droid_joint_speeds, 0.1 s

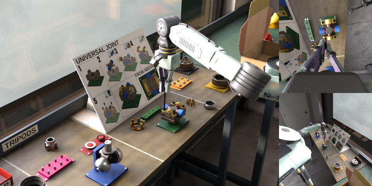R joints -69 115 72 104 -119 -100 82, 656 76 175, 1 1 -100, -83 56 0, 4. Torso joints 619. Base. Camera 497 1368 876, 17 -86 -49, -98 -20 0

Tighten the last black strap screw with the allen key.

[-0.02, 0.09, 0.02, 0.00, -0.05, 0.10, -2.01, 1.00, -0.019, 0.000, 0.000, 0.00]
